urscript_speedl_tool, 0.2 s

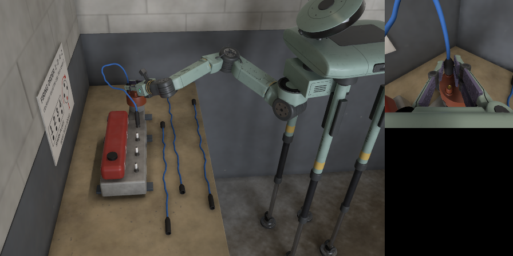R -274 899 1519, -72 34 61, 65 0 76, 21. Base. Camera 1091, 1 60 80, 100 -2 0

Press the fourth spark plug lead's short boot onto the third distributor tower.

speedl(in_tool([-0.038, 0.002, 0.017, 0.00, 0.00, 0.00]), a=5)
rq_move(255)
set_base([0.000, 0.000, 0.00])
